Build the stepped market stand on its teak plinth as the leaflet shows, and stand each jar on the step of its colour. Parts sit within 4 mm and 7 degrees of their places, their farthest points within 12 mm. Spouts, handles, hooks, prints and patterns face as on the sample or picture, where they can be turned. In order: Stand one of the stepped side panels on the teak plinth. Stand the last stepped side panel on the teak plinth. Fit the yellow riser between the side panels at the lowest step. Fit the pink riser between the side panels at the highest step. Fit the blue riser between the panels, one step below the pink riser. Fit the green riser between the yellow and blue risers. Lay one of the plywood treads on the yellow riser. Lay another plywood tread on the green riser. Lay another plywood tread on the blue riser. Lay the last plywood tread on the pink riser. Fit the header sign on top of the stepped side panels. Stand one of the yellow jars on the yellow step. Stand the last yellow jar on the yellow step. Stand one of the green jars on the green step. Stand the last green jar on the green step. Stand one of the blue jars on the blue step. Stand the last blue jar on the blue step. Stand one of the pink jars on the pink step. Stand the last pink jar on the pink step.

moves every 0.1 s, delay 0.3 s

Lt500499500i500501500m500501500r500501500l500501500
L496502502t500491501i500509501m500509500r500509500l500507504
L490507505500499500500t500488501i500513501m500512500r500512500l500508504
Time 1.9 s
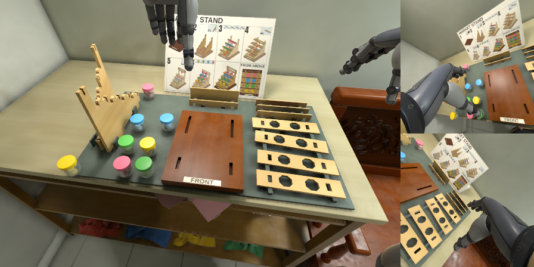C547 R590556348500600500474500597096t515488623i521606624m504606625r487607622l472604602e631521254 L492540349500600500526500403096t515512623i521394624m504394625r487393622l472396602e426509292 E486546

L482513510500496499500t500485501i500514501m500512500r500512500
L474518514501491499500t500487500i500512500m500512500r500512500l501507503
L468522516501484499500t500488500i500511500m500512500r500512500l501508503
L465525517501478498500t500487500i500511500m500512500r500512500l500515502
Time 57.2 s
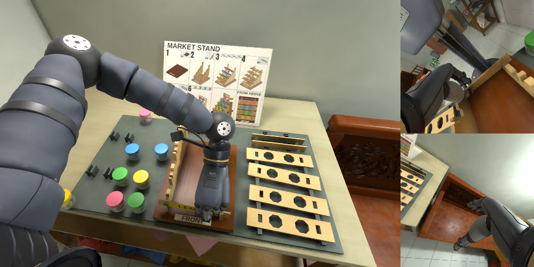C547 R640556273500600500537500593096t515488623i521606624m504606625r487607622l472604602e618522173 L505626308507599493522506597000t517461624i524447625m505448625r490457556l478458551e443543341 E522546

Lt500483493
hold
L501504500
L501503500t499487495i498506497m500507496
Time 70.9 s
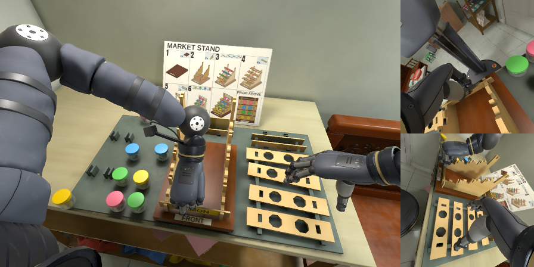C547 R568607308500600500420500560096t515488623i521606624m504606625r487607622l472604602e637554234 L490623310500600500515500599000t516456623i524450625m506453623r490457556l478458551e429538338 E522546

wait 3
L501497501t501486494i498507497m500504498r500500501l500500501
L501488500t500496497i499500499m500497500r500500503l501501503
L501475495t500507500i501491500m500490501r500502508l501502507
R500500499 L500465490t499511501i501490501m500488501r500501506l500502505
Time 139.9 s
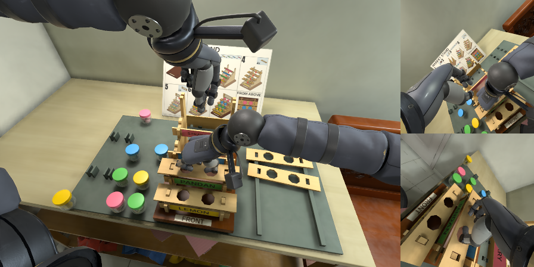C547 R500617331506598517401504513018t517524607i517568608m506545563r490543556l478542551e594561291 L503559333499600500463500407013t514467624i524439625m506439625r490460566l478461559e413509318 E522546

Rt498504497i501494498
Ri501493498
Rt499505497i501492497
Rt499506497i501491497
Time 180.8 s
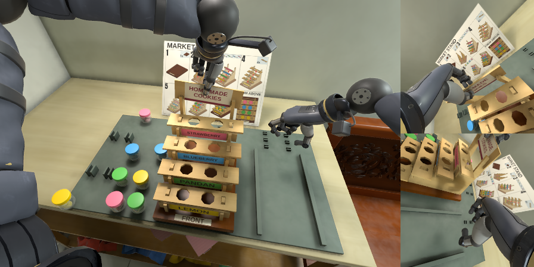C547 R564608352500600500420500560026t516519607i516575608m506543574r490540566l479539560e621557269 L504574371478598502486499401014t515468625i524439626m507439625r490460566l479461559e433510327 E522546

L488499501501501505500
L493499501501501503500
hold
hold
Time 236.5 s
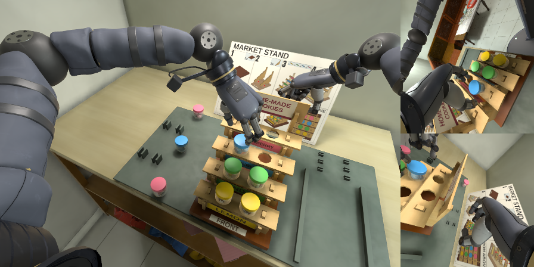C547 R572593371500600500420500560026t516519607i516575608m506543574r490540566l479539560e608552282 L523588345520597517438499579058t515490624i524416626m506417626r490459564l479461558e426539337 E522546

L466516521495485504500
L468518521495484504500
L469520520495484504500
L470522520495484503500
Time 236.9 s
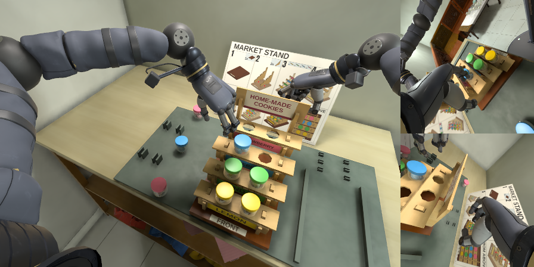C547 R572593371500600500420500560026t516519607i516575608m506543574r490540566l479539560e609552282 L507593355511599512422501562058t515490624i524416626m506417626r490460566l479461559e415541333 E522546

L471524520495484503500
L472527520495485504500
L475530520495486503500
L479532517496487503500
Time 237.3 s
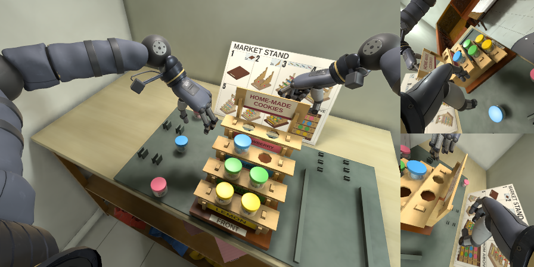C547 R572593371500600500420500560026t516519607i516575608m506543574r490540566l479539560e609552282 L495602362505600507410501544058t515490624i524416626m506417626r490460566l479461559e407545329 E522546

L484531513497491502500
L490527509498495501500
L496522504
L499514501
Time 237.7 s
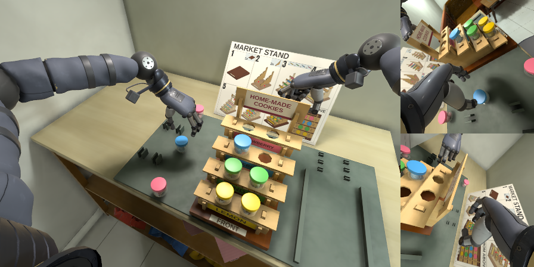C547 R572593371500600500420500560026t516519607i516575608m506543574r490540566l479539560e609552282 L485617369500600500403500526058t515490624i524416626m506417626r490460566l479461559e405550328 E522546

L500506500501499500500
hold
hold
hold
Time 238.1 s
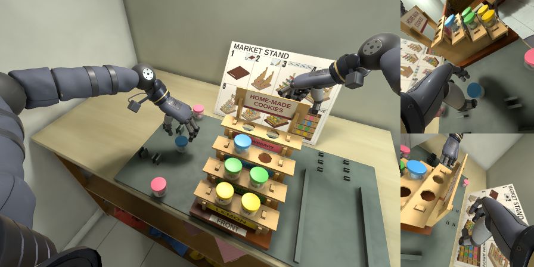C547 R572593371500600500420500560026t516519607i516575608m506543574r490540566l479539560e609552282 L484622370500600500403500525058t515490624i524416626m506417626r490460566l479461559e406553328 E522546

L500505500500501500500
L501510500
L501512500
L500511500
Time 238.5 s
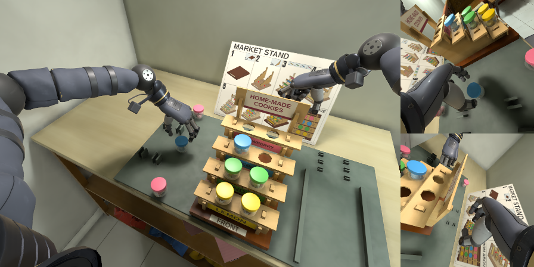C547 R572593371500600500420500560026t516519607i516575608m506543574r490540566l479539560e609552282 L484622370500600500403500525058t515490624i524416626m506417626r490460566l479461559e406553328 E522546

L500509500e504500503
L500506500
L501503500500500500500
L500501499
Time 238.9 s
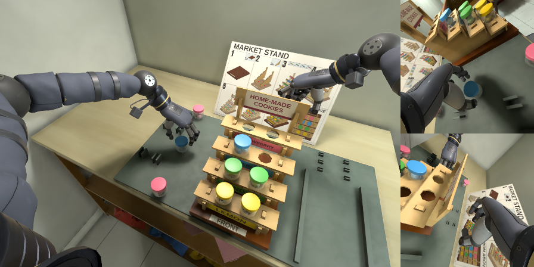C547 R572593371500600500420500560026t516519607i516575608m506543574r490540566l479539560e609552282 L484627370500600500403500525058t515490624i524416626m506417626r490460566l479461559e407554329 E522546

hold
hold
L500500500t500496500i500503500m500504500
L500501500t500495500i500504500m500505500
Lt500495500i500504500m500505500
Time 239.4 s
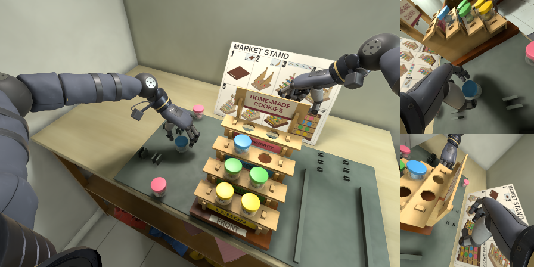C547 R572593371500600500420500560026t516519607i516575608m506543574r490540566l479539560e609552282 L484628370500600500403500525058t515490624i524416626m506417626r490460566l479461559e407554329 E522546

Lt500496500i500505500m500505500
Lt500496500i500506500m500505500
Lt500496500i500506500m500505500
L500500500t500496500i500507500m500505500
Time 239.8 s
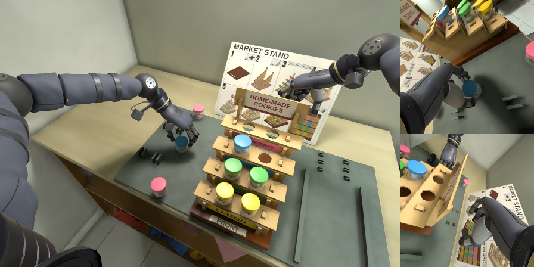C547 R572593371500600500420500560026t516519607i516575608m506543574r490540566l479539560e609552282 L484628370500600500403500525047t515485624i524421626m506423626r490460566l479461559e407555329 E522546

Lt500501500i500507500m500506500
Lt500497499i500502499m500501499
Lt501492499i499502499m500502499r500500499l500500499
L499499500t501486498i499503499m500503499r500500497l501500497
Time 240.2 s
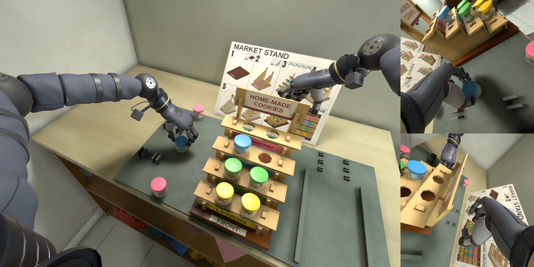C547 R572593371500600500420500560026t516519607i516575608m506543574r490540566l479539560e609552282 L484628370500600500403500525040t515483625i524428626m506428626r490460566l479461559e407555329 E522546

L500493500t501487498i499505499m500505499
L501484499t501487498i499507499m500506498r500500497l501499497
L504475495t500488498r500500497l501499498
L508469491499501500500l500500498
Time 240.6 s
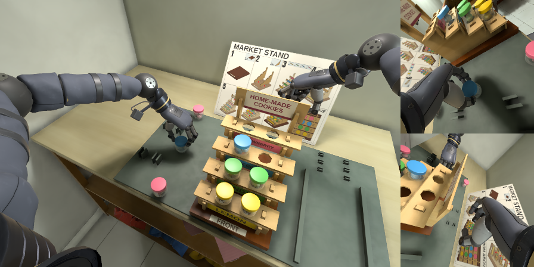C547 R572593371500600500420500560026t516519607i516575608m506543574r490540566l479539560e609552282 L484627370500600500403500525039t515481624i524427626m506428626r490460563l479461557e407554329 E522546

L513463486499504499500r500500497l500500498
L517459482499507499500
L521458480499510499500r500499497l500499498
L523459479498511499500
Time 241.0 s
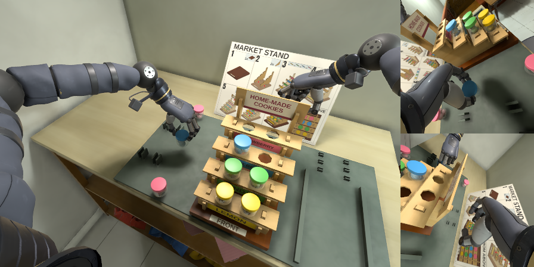C547 R572593371500600500420500560026t516519607i516575608m506543574r490540566l479539560e609552282 L489612366501600499404501529038t515481624i524428626m506428625r490460560l479460554e406550328 E522546

L525462479498512499500
L527464479498512499500r499499499l500499499
L530466479499512499500
L531468478499512499500e525483509
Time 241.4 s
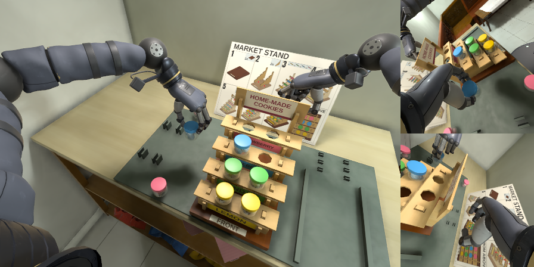C547 R572593371500600500420500560026t516519607i516575608m506543574r490540566l479539560e609552282 L499595357502600497411503545038t515481624i524428626m506428625r490459557l479459552e410544331 E522546

L534471478500513500500r500499499
L536474479500513501500
L539479479501512501500
L542484479501512501500
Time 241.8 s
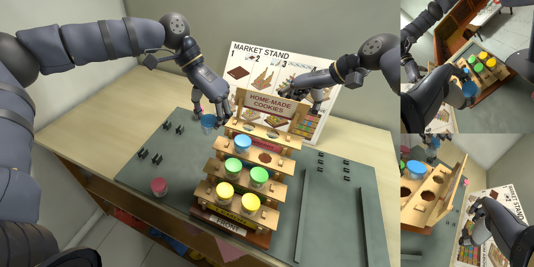C547 R572593371500600500420500560026t516519607i516575608m506543574r490540566l479539560e609552282 L513582348501600497421503561038t515481624i524428626m506428625r490458557l478459551e421537335 E522546

L544492480502512501500
L545501482502511500500
L541513485502510500500
L535522489502508501500
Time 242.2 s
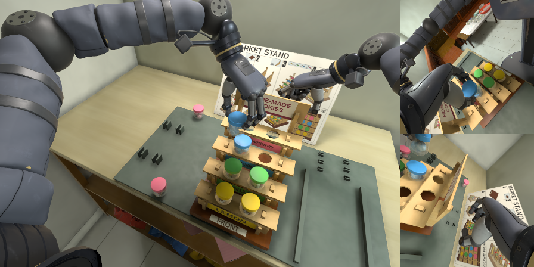C547 R572593371500600500420500560026t516519607i516575608m506543574r490540566l479539560e609552282 L531576339499600499433500574038t515481624i524428626m506428625r490458556l478459551e440532339 E522546

L524527493501505500500
L513528496501503500500
L505523499
L501516500
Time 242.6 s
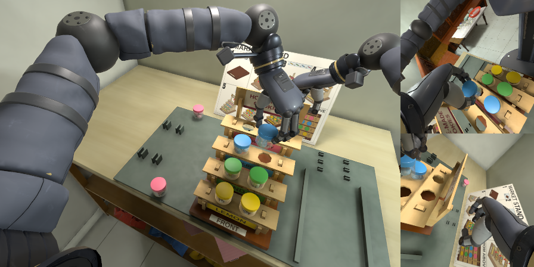C547 R572593371500600500420500560026t516519607i516575608m506543574r490540566l479539560e608552282 L544586335498600500441498581038t515481624i524428626m506428625r490458556l478459551e456535340 E522546

L500508500
hold
hold
hold
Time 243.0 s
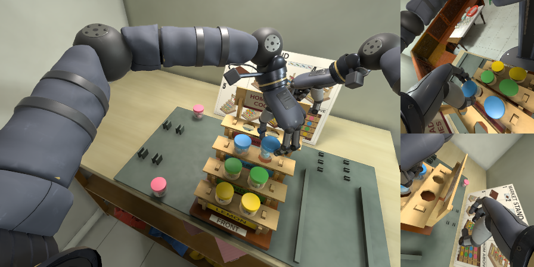C547 R572593371500600500420500560026t516519607i516575608m506543574r490540566l479539560e609552282 L545592335498600501442498581038t515481624i524428626m506428625r490458556l478459551e458539341 E522546

L499501499499500499500
L499503499
L500504500
L500504500
L500504500
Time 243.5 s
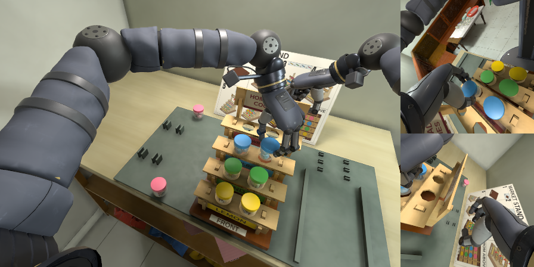C547 R572593371500600500420500560026t516519607i516575608m506543574r490540566l479539560e609552282 L545593335499600500441499581038t515481624i524428626m506428625r490458556l478459551e457539341 E522546

L500505500
L500505500
L500505500
L500505500
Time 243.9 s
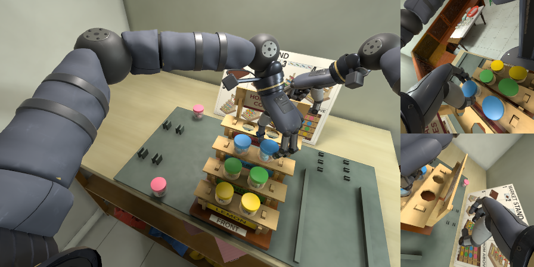C547 R572593371500600500420500560026t516519607i516575608m506543574r490540566l479539560e609552282 L545595335499600500442499581038t515481624i524428626m506428625r490458556l478459551e458540341 E522546

L500504499
L500502499
hold
hold
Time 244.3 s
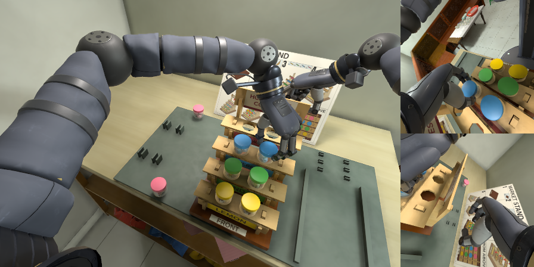C547 R572593371500600500420500560026t516519607i516575608m506543574r490540566l479539560e609552282 L545597335499600500441499581038t515481624i524428626m506428625r490458556l478459551e458541341 E522546

Lt500494499i500504499m500503499
Lt500499500i500501500m500501500
Lt500501500i500498500m500498500
Lt500502500i500497500m500497500
Lt500503500i500496500m500496500
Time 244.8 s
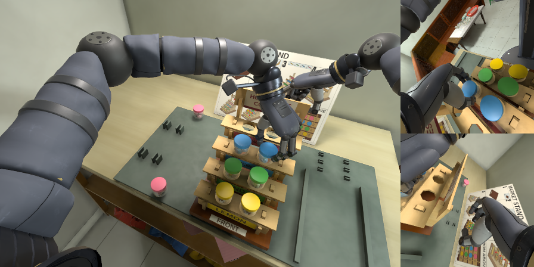C547 R572593371500600500420500560026t516519607i516575608m506543574r490540566l479539560e609552282 L545597335499600500441499581041t515483624i524427626m506427625r490458556l478459551e458542341 E522546

Lt500505500i500493500m500494500r500501502l500501502
Lt500503500i500495500r500503503l500501504
Lr500501506l500501503
L500497500t500503500i500496500m500495500r500501504l501502503
L500491500m500496500l501502503
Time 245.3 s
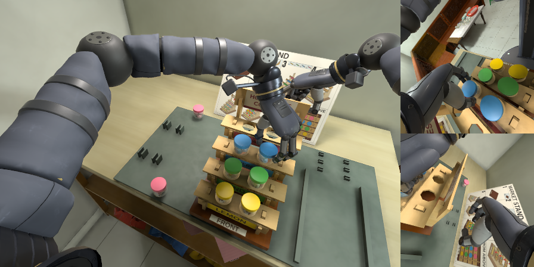C547 R572593371500600500420500560026t516519607i516575608m506543574r490540566l479539560e609552282 L545597335499600500441499581051t515487624i524420626m506421625r490459558l478459553e458542341 E522546

L499485499r500500502l501501503
L494483498r500500502
L487484497r500500502l500500502
L475489496500500499500r500500502
